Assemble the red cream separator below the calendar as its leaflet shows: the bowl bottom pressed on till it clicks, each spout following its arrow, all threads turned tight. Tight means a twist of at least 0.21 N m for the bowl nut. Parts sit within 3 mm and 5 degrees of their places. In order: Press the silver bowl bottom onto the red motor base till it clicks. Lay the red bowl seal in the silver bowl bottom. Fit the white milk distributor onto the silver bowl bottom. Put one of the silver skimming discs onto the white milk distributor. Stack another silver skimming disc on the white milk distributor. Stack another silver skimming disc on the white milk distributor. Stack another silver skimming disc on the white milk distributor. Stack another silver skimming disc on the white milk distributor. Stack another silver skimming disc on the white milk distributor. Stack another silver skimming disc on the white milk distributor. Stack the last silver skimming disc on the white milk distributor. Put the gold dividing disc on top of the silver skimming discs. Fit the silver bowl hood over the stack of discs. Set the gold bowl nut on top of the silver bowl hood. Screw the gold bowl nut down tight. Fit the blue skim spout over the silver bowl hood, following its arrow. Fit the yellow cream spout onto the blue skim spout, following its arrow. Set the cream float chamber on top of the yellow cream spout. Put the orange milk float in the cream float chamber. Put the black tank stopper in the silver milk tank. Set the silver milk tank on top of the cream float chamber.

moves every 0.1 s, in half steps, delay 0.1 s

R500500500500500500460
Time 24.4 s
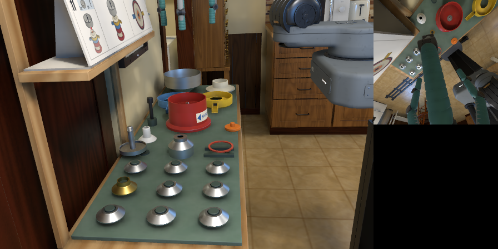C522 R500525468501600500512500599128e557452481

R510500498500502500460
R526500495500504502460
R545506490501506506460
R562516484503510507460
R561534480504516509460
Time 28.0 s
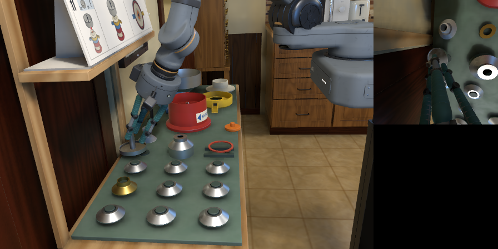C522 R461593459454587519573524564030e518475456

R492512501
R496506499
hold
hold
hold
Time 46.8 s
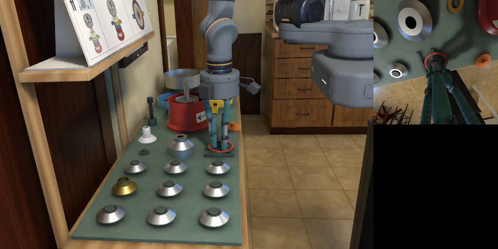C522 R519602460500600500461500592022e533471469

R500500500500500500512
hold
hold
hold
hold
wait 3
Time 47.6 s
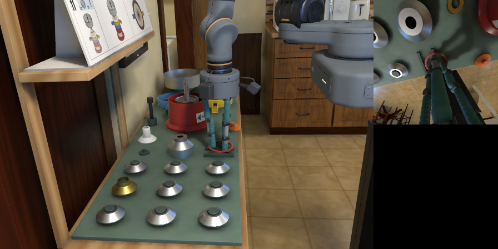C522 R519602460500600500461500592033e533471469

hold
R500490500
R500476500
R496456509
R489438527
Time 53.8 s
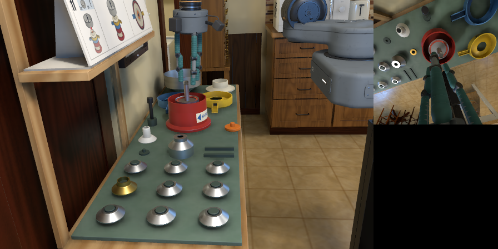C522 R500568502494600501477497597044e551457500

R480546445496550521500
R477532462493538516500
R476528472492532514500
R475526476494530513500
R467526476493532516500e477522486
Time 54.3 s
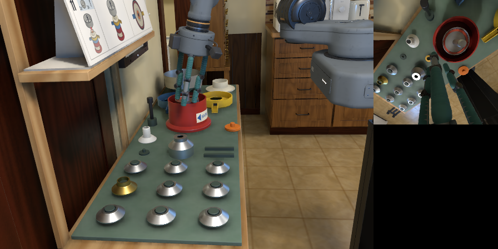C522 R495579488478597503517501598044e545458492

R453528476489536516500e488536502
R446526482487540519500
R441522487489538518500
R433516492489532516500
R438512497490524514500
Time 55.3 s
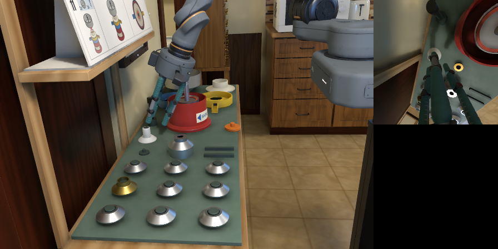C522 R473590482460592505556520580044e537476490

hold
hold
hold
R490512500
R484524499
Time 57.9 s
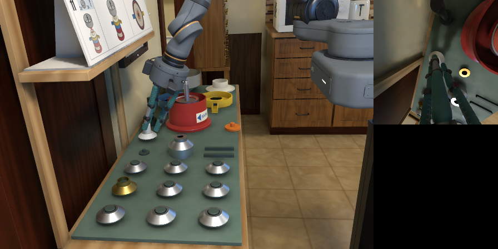C522 R469594483459591505556520580027e534480490

R546422538
R552418541
R555418543
R555418545
R555420547
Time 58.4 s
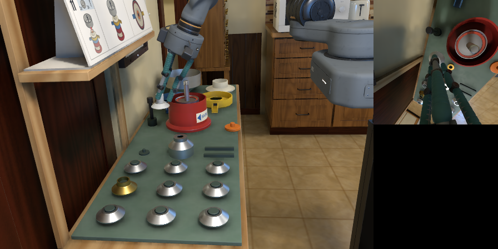C522 R481573493459591505556521580027e549461497

R559424546
R564428549
R557448544
R543482535
R524510522
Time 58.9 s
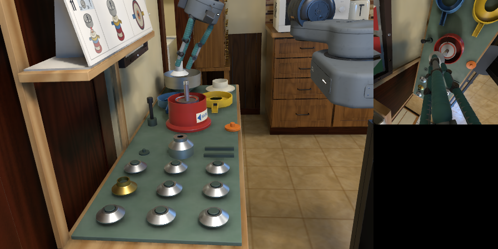C522 R496554506459591505556521580027e574452505

R510524508
R502526502502500500500
R500520500
R500512500
hold
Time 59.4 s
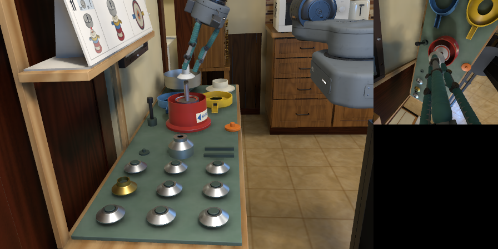C522 R499559508460591505556520580027e574452506

hold
hold
R498506500
R496514503498500500500
R498518502
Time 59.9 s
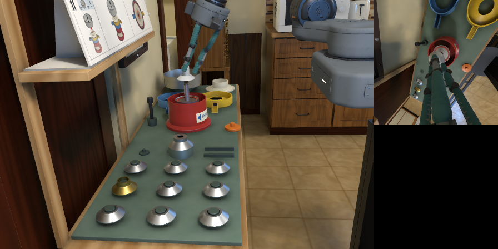C522 R499560508460591505556520580027e573452506

R498518502
R500530500
R500542500
R498546500e464516503
R500542500e476524511
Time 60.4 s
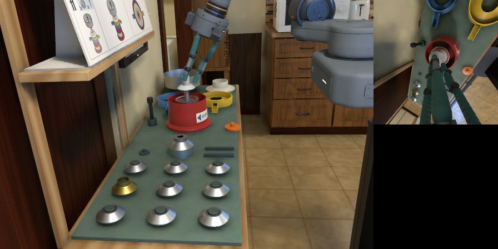C522 R499568509460591505556521580027e566454506

R500532500500500500500e492526512
R500530500
R500524498
R500516498
R500510500
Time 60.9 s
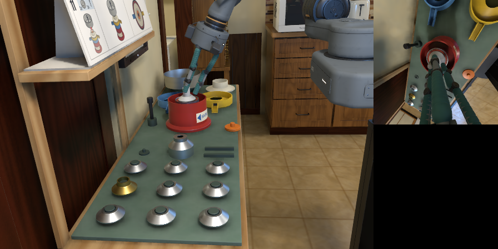C522 R499577509460592505556520580027e563460507

R500508500
R500504500
hold
hold
R500502500500500498510
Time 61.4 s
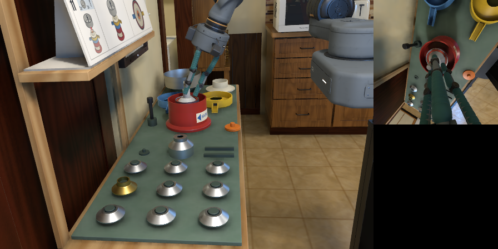C522 R499578509460591505556520580027e563462508

R500502500500500498509
hold
hold
hold
hold
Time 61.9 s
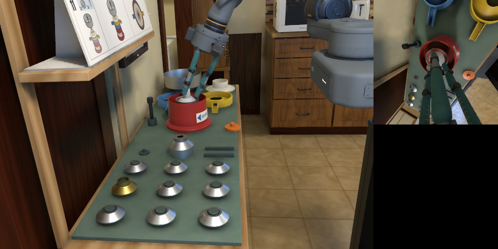C522 R499578509460592505556520580037e562462508

R502494500
R508484499
R514470499
R516460499
R514468497
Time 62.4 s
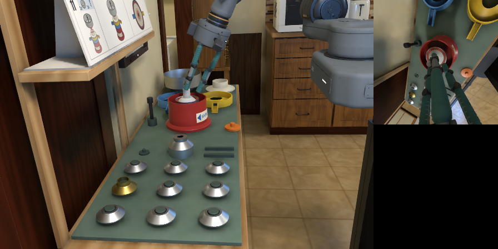C522 R501573509460592505556520580037e565458507

R507486497500500500500
R502496500
hold
hold
R501488492502498500534
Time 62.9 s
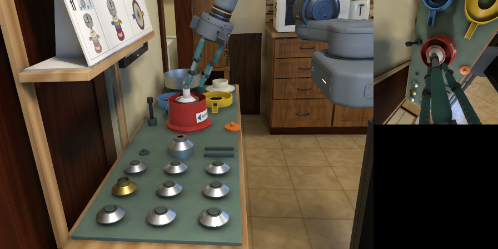C522 R502570508460592505556521580037e567455506

R502478479502494498500
R508482454503486495500e516494485
R508494425507478495500e508500478
R513508404509470492500e492506469
R514520392510462488500e472508456
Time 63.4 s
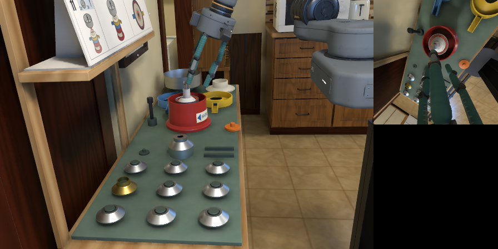C522 R504567496462593504546515587062e570453503

R516530387509456484500
R514536390509454484500
R514538392509452482500
R519540393509452480500
R517540393506452479500
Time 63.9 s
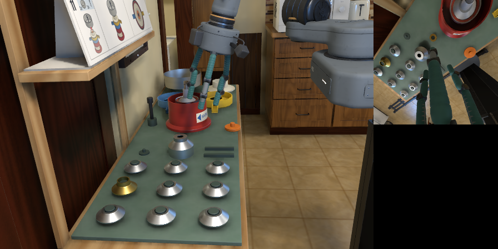C522 R508575467476597500507502600070e559456488

R515542395506454479500
R515544395504458479500
R516544399503464481500
R514542410501470486500
R511538427502478487500
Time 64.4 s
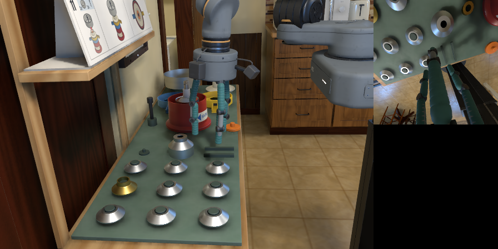C522 R513587439495600500470499595070e543464466

R507530452501488492500
R503526475498494498500
R501520492498498500500
R500514500
hold
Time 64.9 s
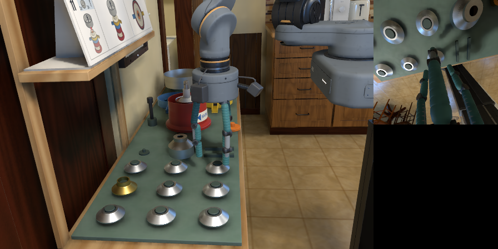C522 R514594430500600501461499592070e537471454

hold
R500500502
hold
hold
hold
R502512502
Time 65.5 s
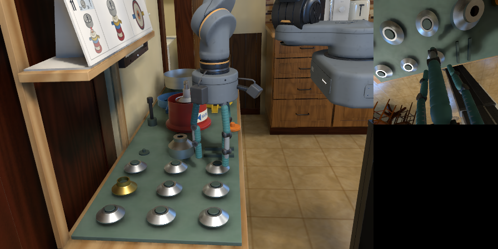C522 R514595430500600500462500592070e537471454

R503524506
R503528504
R500526502
R500522500
R500516500
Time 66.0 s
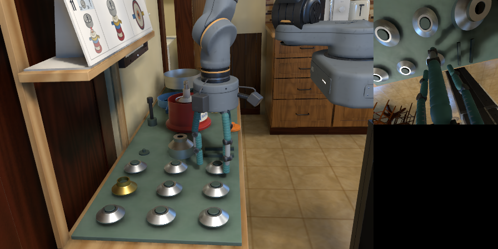C522 R515600431500600500462500592070e535475452

hold
hold
hold
R500500500500500500482
hold
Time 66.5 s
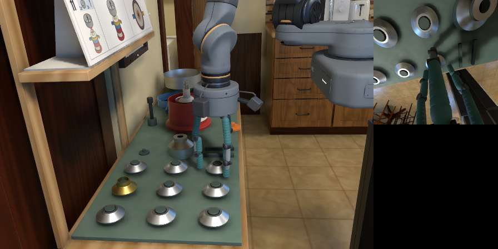C522 R515602431500600500462500592070e534476451

hold
hold
hold
hold
R500492500
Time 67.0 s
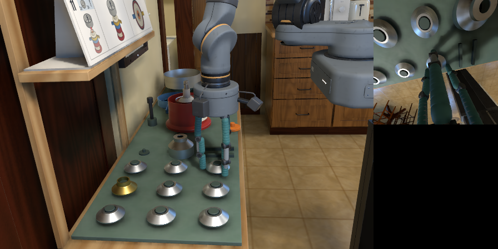C522 R515602431500600500462500592057e534476451

R500478500
R498464511
R494456532
R488452557500500500500
R482448581
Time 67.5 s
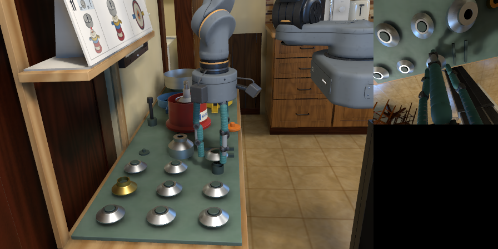C522 R514594435500600500461500592057e537471456

R479448593
R477452598
R476454598
R476454598
R476456600
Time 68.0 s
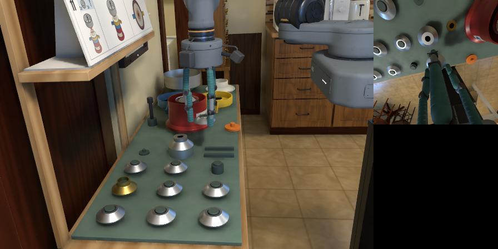C522 R508580460500600499461501592057e542462477

R478458602
R476458602
R476460600
R476460600
R476462602
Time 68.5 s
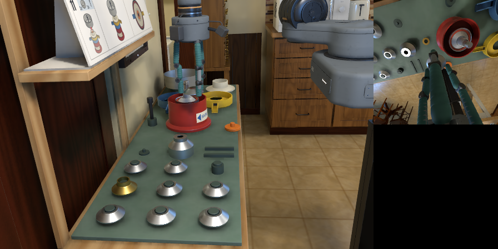C522 R501569487500600499461501592057e547459494

R477466596
R479474585
R485488560
R491508530
R498518509
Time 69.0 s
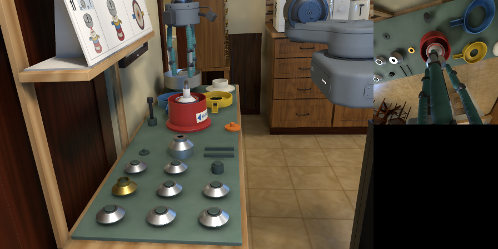C522 R496562509500600499462501592057e548459505

R500518502
R500512500
hold
hold
hold
R500506498
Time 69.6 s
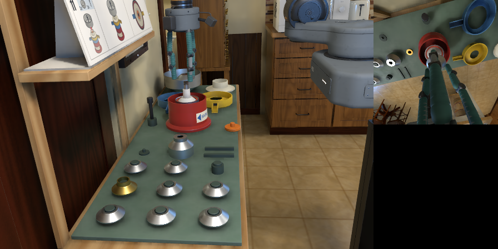C522 R496566509500600500461500592057e546460505

R500516498
R500528498
R500538498
R500542500
R500542502e485518507
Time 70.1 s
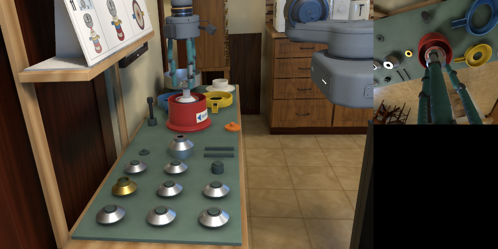C522 R496572509500600500461500592057e543462505

R498534500e489518508
R500528500
R500520500
R500516500
R500510500
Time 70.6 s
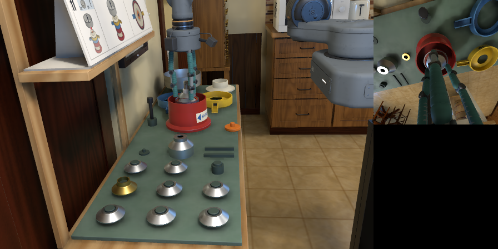C522 R496580509500600500462500592057e540466507

R500508500
hold
hold
hold
R500500500500500500514
hold
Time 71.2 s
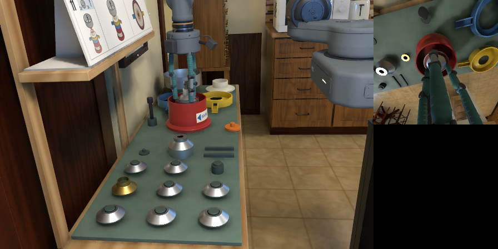C522 R496582509500600500462500592057e539467507

hold
hold
hold
hold
R500492500
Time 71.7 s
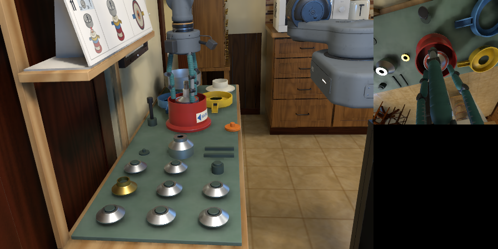C522 R496582509500600500462500592071e539467507

R500480500
R501468494
R503462481
R508472454
R512492421
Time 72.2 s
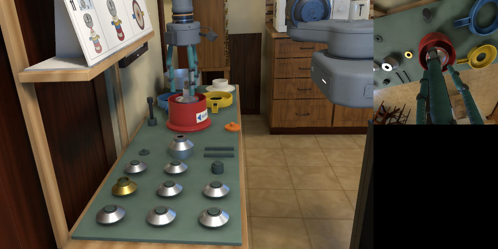C522 R496575506500600500462500592071e542464506

R514506398
R514510392
R515510394
R517512393
R517514393
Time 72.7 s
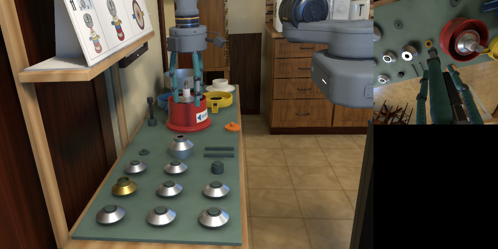C522 R500576479500600500462500592071e542462492

R515514394
R515514394
R517514393
R517516393
R515518395
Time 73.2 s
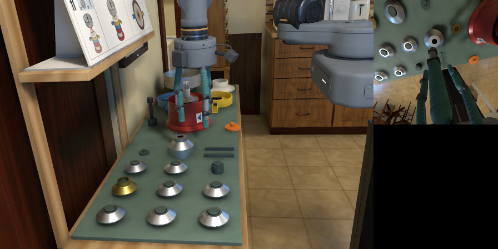C522 R505580451500600501462499592071e540463474

R515518394
R515518395
R515520395
R515522395
R513524404e499534437
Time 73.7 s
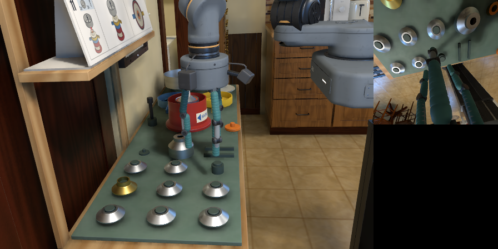C522 R509586422500600501462499592071e537468453

R512526421e498534445
R509526448
R503526473
R501524492
R500518498
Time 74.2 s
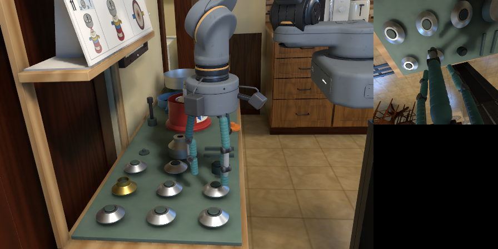C522 R512593407500600501462499592071e536476439

R498510500
hold
hold
hold
R503512504
R503524504
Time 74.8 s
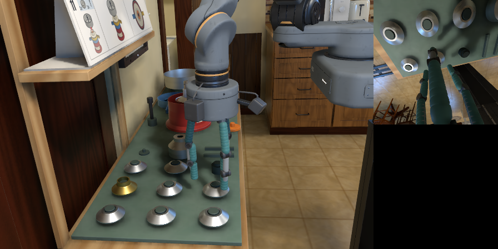C522 R511595407500600500462500592071e535477439

R502530502
R500526500
R500520500
R500514500
R500508500
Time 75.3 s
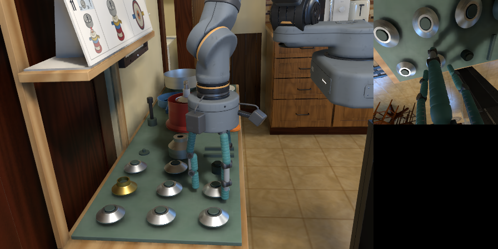C522 R512601407500600501462499592071e534481437

hold
hold
R500500500500500500482
hold
hold
hold
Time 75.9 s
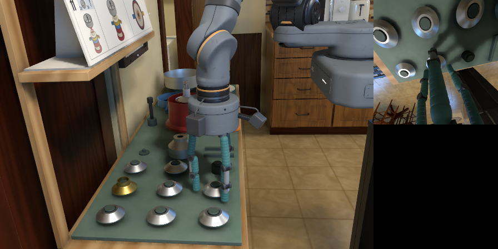C522 R512602407500600500461500592065e534482436

hold
hold
R500498500500500500495
R500486500
R501472504
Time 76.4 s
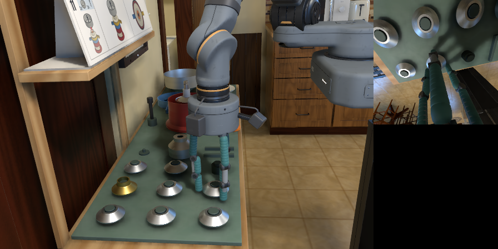C522 R512602407500600500461500592057e534482436

R498462523
R494458544
R489456571
R486456590
R486458600
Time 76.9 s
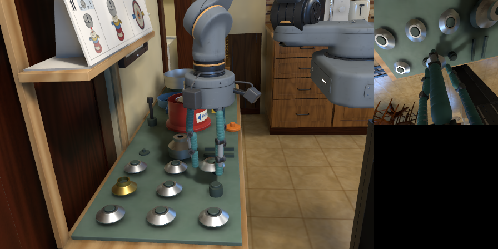C522 R510591419499600500461500592056e536474446

R486460602
R486462602
R484464601
R483466603
R484466603
